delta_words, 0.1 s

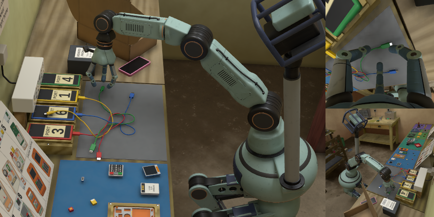R -129 1183 1683, -2 99 -15, 89 8 44, 49, tips 0 -32 147, 28 16 147, -28 16 146. Base. Camera 1227, 6 61 79, 100 -9 0

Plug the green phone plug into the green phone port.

R left 1 down 6 near 1 cw 3 open 1t500499499i500500500m500500500 B500500500
